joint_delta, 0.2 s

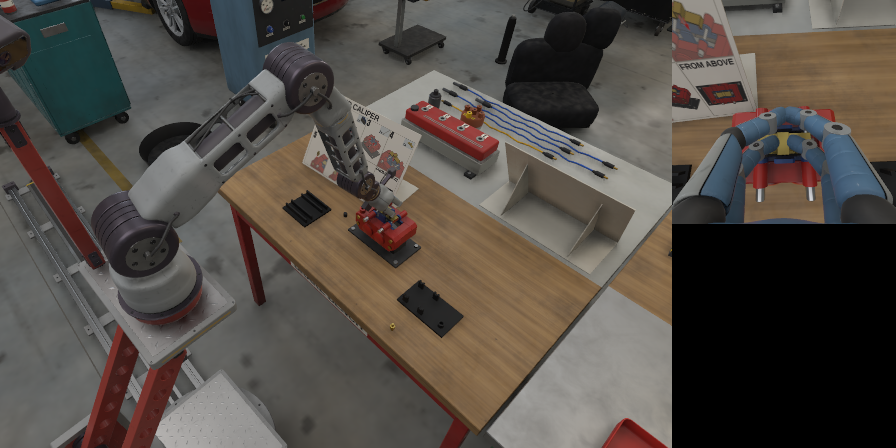R joints 8 58 104 -9 -21 95, 790 -78 155, 62 -3 -78, -5 -100 -1, 0, tips 18 -2 145, 18 7 146, -18 10 146, -18 -13 145. Torso joints 630. Base. Camera -18 -668 1149, 47 48 -74, 71 -70 -1

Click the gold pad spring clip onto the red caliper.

R500510495502494498500t500526481i500463472m500461473r500538475
